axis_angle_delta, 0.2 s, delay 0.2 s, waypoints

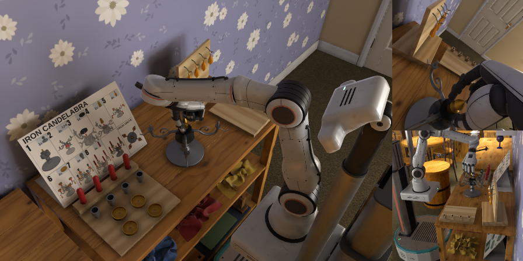R 557 0 174, -1 -1 -100, -8 -100 1, 10, tips 6 44 177, 37 87 178, 9 63 99, -14 58 88, -30 58 79. Base. Camera -103 727 1154, 44 -53 -72, -76 -65 1

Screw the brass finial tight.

position: 0.0 0.0 0.1; gripper: 0.0; thumb: 0.5 1.3 -0.1; index: -0.2 -1.4 -0.2; middle: 0.0 0.0 -0.1; ring: 0.0 0.0 0.0; little: 0.0 0.0 -0.1
base: 0.0 0.0 0.0
